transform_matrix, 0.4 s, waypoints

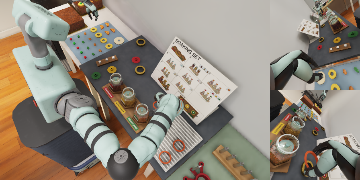R 417 -360 990, 3 -2 -100, 48 88 -1, 50, tips 13 8 104, 20 72 106, 5 71 106. L 453 355 1053, 0 0 -100, -50 87 0, 11, tips 12 -23 104, 12 -56 106, 6 -36 62. Base. Camera 76 -599 1745, 33 42 -84, 81 -59 2
right matrix: -0.878 0.477 0.028 0.417 0.476 0.879 -0.023 -0.360 -0.035 -0.006 -0.999 0.990; gripper: 0.050; thumb: 0.013 0.008 0.104; index: 0.020 0.072 0.106; middle: 0.005 0.071 0.106
left matrix: -0.868 -0.497 -0.002 0.453 -0.497 0.868 0.002 0.355 0.001 0.003 -1.000 1.053; gripper: 0.011; thumb: 0.012 -0.023 0.104; index: 0.012 -0.056 0.106; middle: 0.006 -0.036 0.062
base: 0.000 0.000 0.000

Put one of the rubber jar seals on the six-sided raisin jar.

right matrix: -0.985 0.171 0.010 0.370 0.171 0.985 -0.005 -0.252 -0.011 -0.003 -1.000 0.997; thumb: 0.013 0.009 0.104; middle: 0.005 0.071 0.105
left matrix: -0.867 -0.498 -0.001 0.453 -0.498 0.867 0.002 0.355 0.000 0.002 -1.000 1.053; thumb: 0.012 -0.022 0.104; index: 0.013 -0.057 0.105
